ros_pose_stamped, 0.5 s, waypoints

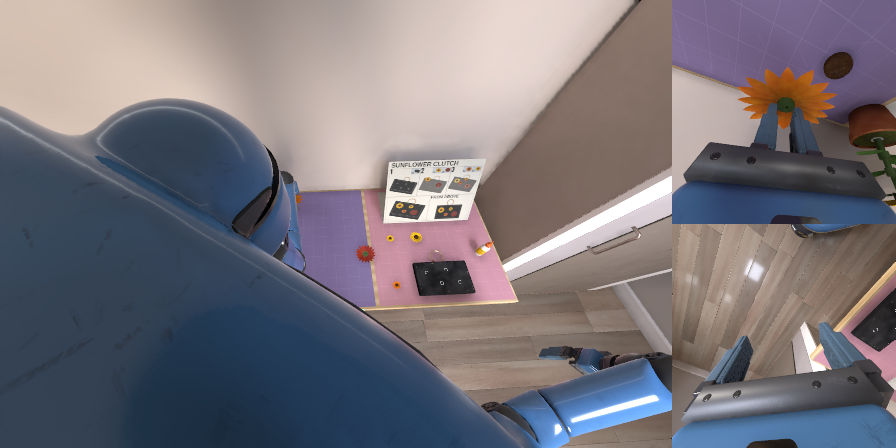R 488 -416 235, 0 0 -100, 0 100 0, 94. L 365 638 136, 20 37 -91, -88 47 -1, 21. Base. Head 45 60. Camera 77 47 954, 35 35 -87, 71 -71 0
right_pose: {position: {x: 0.4884, y: -0.4159, z: 0.2355}, orientation: {x: 0.000, y: -1.000, z: 0.000, w: 0.000}}
right_gripper: {position: 0.0940}
left_pose: {position: {x: 0.3645, y: 0.6383, z: 0.1365}, orientation: {x: -0.503, y: 0.837, z: 0.109, w: 0.187}}
left_gripper: {position: 0.0211}
base: {forward: 0.0000, left: 0.0000, turn_left: 0.000}
head: {pan: 0.787, tilt: 1.046}

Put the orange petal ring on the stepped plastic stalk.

right_pose: {position: {x: 0.4886, y: -0.4158, z: 0.2355}, orientation: {x: 0.000, y: -1.000, z: 0.000, w: 0.000}}
left_pose: {position: {x: 0.2794, y: 0.7494, z: 0.2620}, orientation: {x: -0.569, y: 0.793, z: 0.124, w: 0.176}}
left_gripper: {position: 0.0002}
base: {forward: 0.0001, left: -0.0001, turn_left: 0.000}
